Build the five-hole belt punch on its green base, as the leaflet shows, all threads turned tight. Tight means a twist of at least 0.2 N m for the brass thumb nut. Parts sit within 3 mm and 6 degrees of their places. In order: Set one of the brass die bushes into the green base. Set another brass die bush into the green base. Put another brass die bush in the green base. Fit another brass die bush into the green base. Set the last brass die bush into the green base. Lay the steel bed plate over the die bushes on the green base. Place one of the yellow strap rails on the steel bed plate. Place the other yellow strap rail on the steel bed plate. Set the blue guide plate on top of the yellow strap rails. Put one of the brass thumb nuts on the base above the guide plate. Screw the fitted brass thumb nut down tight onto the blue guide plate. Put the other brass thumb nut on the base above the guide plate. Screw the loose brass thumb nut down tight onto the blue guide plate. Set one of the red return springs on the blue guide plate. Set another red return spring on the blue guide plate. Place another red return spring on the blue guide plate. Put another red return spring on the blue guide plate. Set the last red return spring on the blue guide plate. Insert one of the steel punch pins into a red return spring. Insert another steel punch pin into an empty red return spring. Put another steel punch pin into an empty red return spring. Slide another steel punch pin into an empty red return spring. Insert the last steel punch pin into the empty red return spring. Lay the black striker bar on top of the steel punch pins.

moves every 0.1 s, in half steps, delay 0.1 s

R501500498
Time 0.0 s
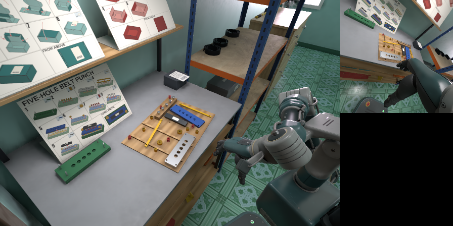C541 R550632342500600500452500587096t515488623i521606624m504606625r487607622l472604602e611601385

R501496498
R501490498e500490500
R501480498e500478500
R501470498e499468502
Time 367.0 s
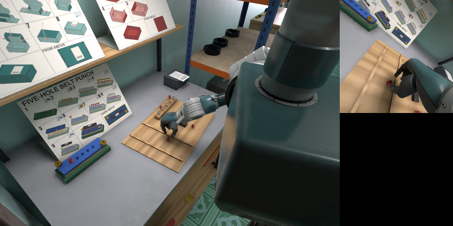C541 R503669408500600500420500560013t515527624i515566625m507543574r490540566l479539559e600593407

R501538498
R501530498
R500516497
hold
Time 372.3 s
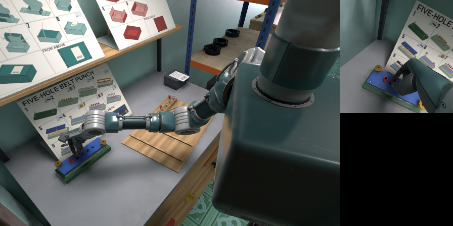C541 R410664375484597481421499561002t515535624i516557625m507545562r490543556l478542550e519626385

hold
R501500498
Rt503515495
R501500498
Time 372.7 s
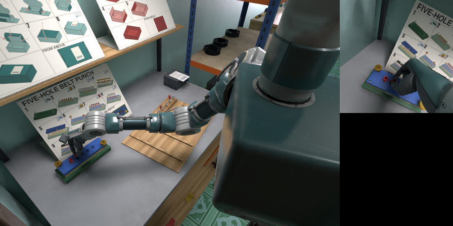C541 R410665375483597481421499561002t515535624i516557625m507545562r490543556l478542550e519626385

R501502498
R501504498
R502504497
R502504497
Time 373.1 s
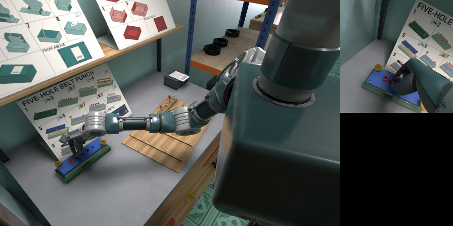C541 R410666375483597481421499561002t515535624i516557625m507545562r490543556l478542550e519626385

hold
R503502500503500500500
R501502498507500497500
R499502494514500490500
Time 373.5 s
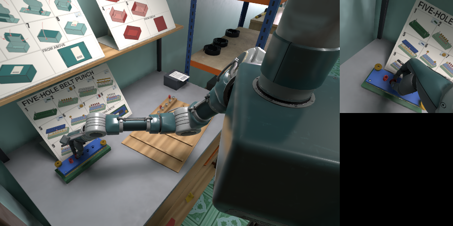C541 R410667375484597482421498561002t515535624i516557625m507545562r490543556l478542550e520627385

R496500492521500483500
R492500490524500480500
R494498488524500483500
R497498493515500489500
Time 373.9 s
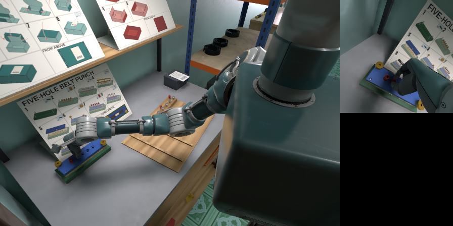C541 R409667374495600496421498561002t515535624i516557625m507545562r490543556l478542550e514625382

hold
R501498498
R501498498502500501500
hold
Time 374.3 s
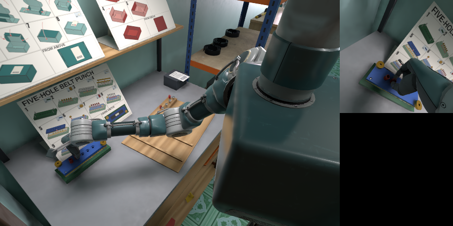C541 R409667374499600501421498561002t515535624i516557625m507545562r490543556l478542550e510624380

hold
hold
hold
Rt504515495i502488496
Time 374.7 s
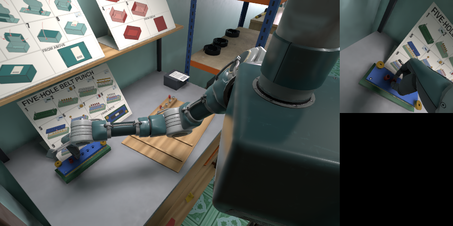C541 R409667374498600501421498561002t515535624i516557625m507545562r490543556l478542550e510624380

R502498497
hold
hold
Rt502512496i502489496
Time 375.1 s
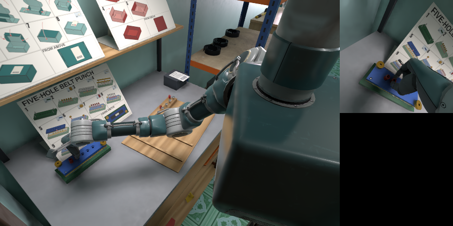C541 R409667374498600501421498561001t517535624i516558625m507545562r490543556l478542550e511624380

Rt501504499i501496499
Rt500499500i500501500
Rt500499500
Rt500498500i499502500
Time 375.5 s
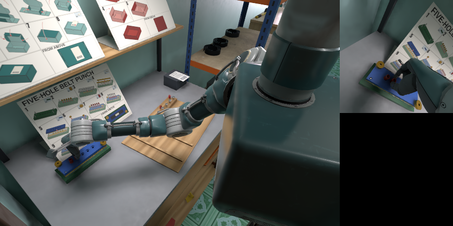C541 R409667374498600501421498561004t516534624i516559626m507545562r490543556l478542550e511624380

Rt500498500i499502500
Rt500498500
Ri500502500m500500502r500499502l500499501
Ri500502500m500497504r501497503l501498505
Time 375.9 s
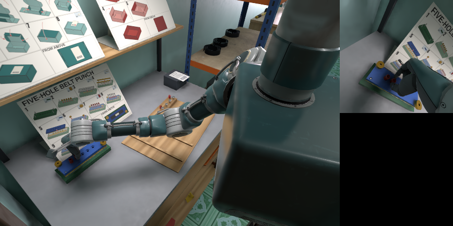C541 R409667374498600501421498561007t516531624i515561626m507545563r490543556l478542550e511624380

Rt499499500m499500505r500498506l500499504
Rm499500504r500499504l501498504
Rm499500507l501499504
Rr500500502l501499504
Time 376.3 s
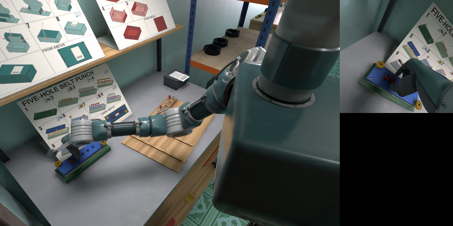C541 R409667374498600501421498561008t515530624i515564626m506544568r490540561l478539556e511624380

Rm500500505r500500502l500501503
Rr500500502l500500502
R504496498t500497500i500502500r500500502
R515478503500502500500i500503500r500500502
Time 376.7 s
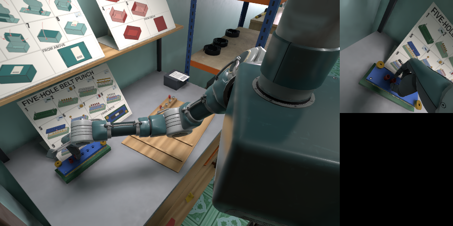C541 R409667374498600501421498561008t515530624i515564626m506543574r490540564l478539559e511624380

R531458512500506500500t500497500r500500502
R559462527500512500500
R586482538500516500500
R601498544500520497500e579512541
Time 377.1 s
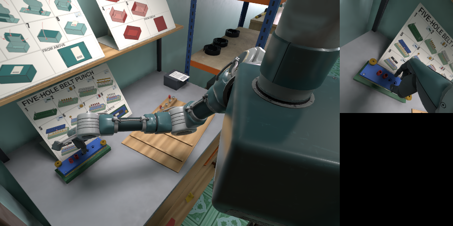C541 R418661378498600501424498565013t515527624i516566626m506544574r490540566l478539560e515625384

R604500546500522497500
R603500545498520499500
R603500545500520500500
R603500545501520498500
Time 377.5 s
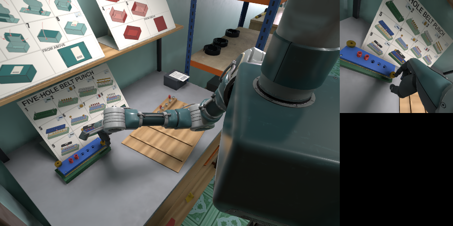C541 R440660388498600501435499576013t515527624i516566626m506544574r490540566l478539560e533627391

R603500545501520498500
R602502547498520499500e589482530
R602502547498522499500e591474530
R603502545501522498500
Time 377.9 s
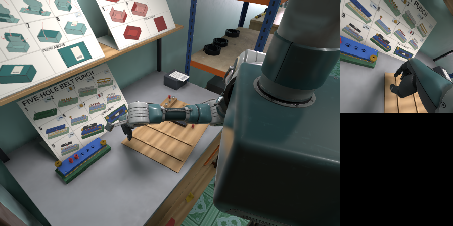C541 R461661398499600500447499585013t515527624i516566626m506544574r490540566l478539560e553626397

R603504545501520498500
R601504544501520498500
R601504544498520499500
R603506545498520499500e591446512
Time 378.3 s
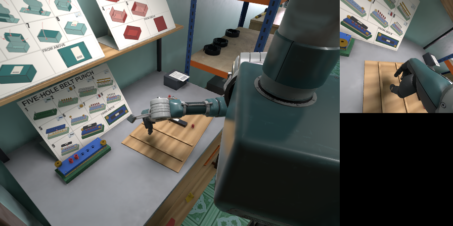C541 R483661408499600501460499592013t515527624i516566626m506544574r490540566l478539560e572619401

R603508545501520498500e589442509
R602508547501520498500
R601508544500520500500
R601508544500520500500
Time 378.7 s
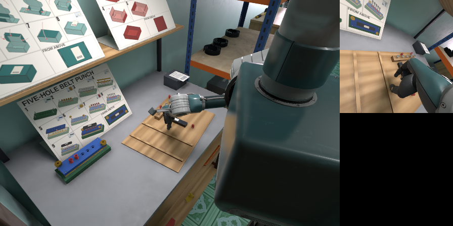C541 R502663417500600500472500596013t515527624i516566626m506544574r490540566l478539560e591607402

R601508544501520498500
R600508545501520498500e567454466
R598510544500520497500
R578520535500516497500e542488454
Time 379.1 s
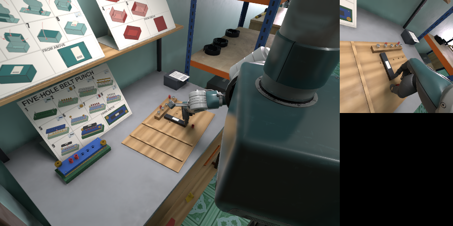C541 R525665428500600499488501599013t515527624i516566626m506544574r490540566l478539560e608597396

R551528521501512498500e524518448
R523522509e510520465
hold
hold
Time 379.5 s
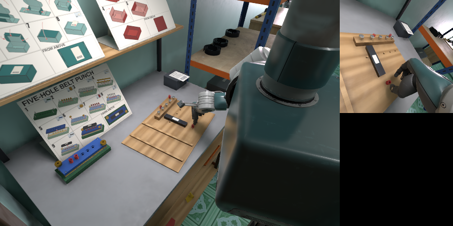C541 R535669432500600499495501600013t515527624i516566626m506544574r490540566l478539560e614598387

hold
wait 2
R497500498
R496500499
R496500499
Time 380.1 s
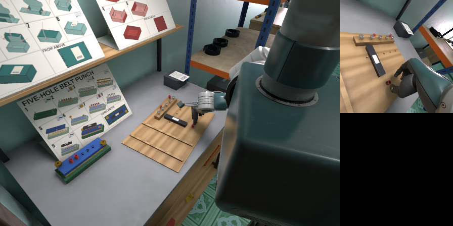C541 R535669432500600500495500600013t515527624i516566626m506544574r490540566l478539560e614598387

hold
hold
R500518497
R498536496
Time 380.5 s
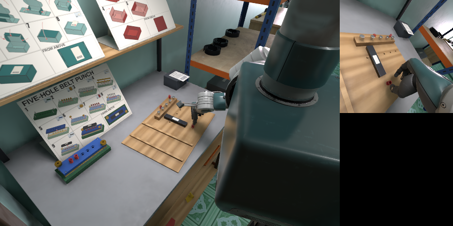C541 R534669433500600500495500600013t515527624i516566626m506544574r490540566l478539560e613598387

R498538496
R498528499
R498516499
hold
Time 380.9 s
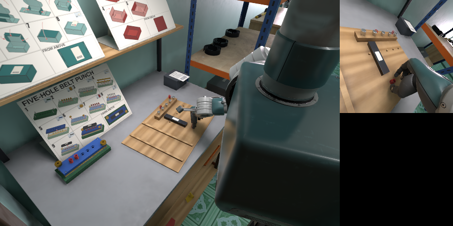C541 R534676432501600500495500600013t515527624i516566626m506544574r490540566l478539560e612602386

hold
Rt500502500i500497500
Rt500504500i500495500
Rt500504500i500494500
Rt500504500i500494500
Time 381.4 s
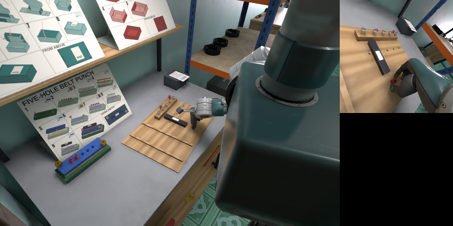C541 R534677432500600500495500600010t515529624i516564626m506543574r490540566l478539560e612602385

Rt500503500i501494500
Rt500503500i501494500
Rt500499500
Rt500505498i500493497m500500499r500500499l500500499
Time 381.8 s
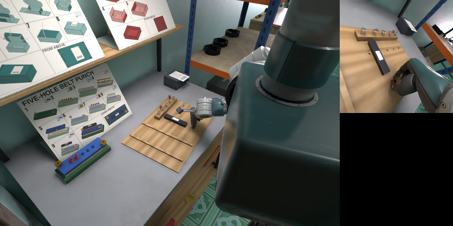C541 R534677432500600500495500600004t515532624i516558626m506543574r490540566l478539560e612602385

Rt501512496i502489495m500500497r500500497l501500497
Rt502517495i503486494
Ri502487495m500500497r500500497l501501497
Rm500500497r500500497l501501497
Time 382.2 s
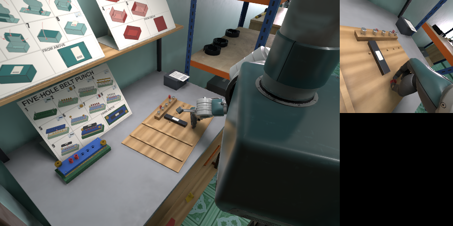C541 R534677432500600500495500600002t515533624i517555625m506544572r490540564l479539557e612602385

Ri501486494m500500497r500500497
Rt502512496i502488495m500500497r500500497l500500498
Rt502507498i501493498m500500497r500501497l500500498
R500494497t502506498i501495498m500500497
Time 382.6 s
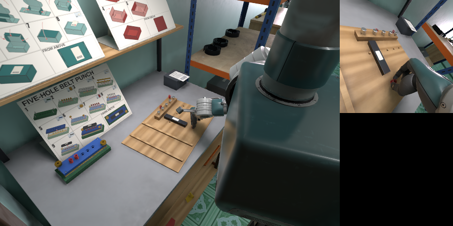C541 R534677432500600500495500600002t515533624i516556625m506544568r490540560l479540554e612602385

R500466497m500500497l500501499e508480510
R495438497m500501498r500501499l500501499e512470518
R468428487499494502500t501506499e500480524
R438438474498488503500t501507499i501493498r499502499e483494535
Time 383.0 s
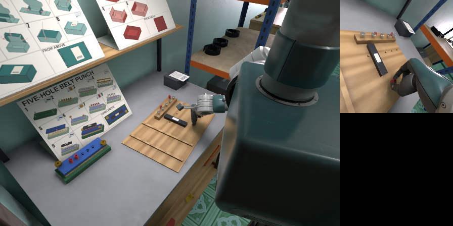C541 R534670432500600500495500600003t516533624i516556625m506544565r490541558l479540552e613599387

R413458464498482506500t501506499i501494499m500500499l500501500
R400480457498480506500i501494498
R394490453497478505500
R394492453497478505500t501508498i501492497e430534541
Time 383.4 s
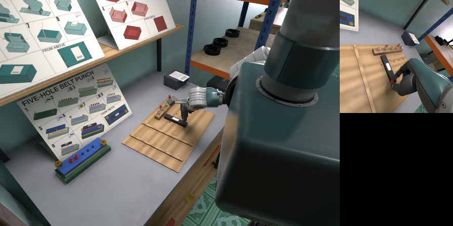C541 R518661425497600498483501599003t515533624i516557626m506545564r490543557l478541552e606601394

R394490453497478508500t501510497i501491497r500500499l500500499e428532537
R396490454497478508500t502511496i502489496
R396492454497478508500t502513496i502488496m500500499
R396492454497478508500t502513496i502486495
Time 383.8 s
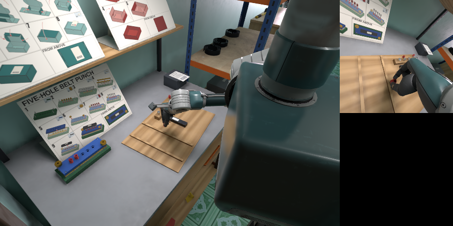C541 R496659416493600496468502595002t515533624i516556625m506545564r490542556l478542551e590609402

R395492451495478507500t502514495i502485494
R395492451495478507500
R396496454497478508500
R396496454497480508500
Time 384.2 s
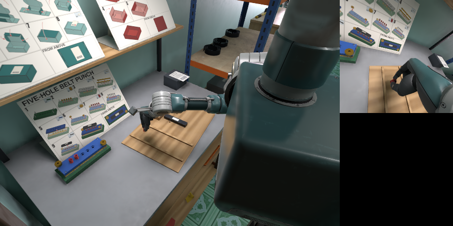C541 R473658406490599492453503588002t516533624i516556625m506545563r490542556l478542551e572618402

R397496452497480508500
R397496452497478508500e416516488
R398498453497478508500e418510489
R397498455497478508500
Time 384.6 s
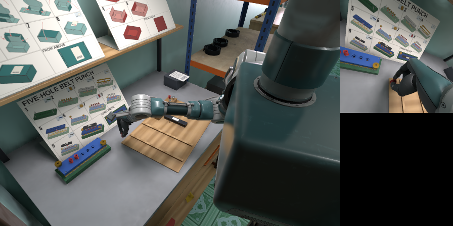C541 R454658397488599488442502581002t516533624i516556625m506545563r490542556l478542551e553624399

R398500453497478508500
R398500453499478509500
R398502453497480508500
R403508457498480506500
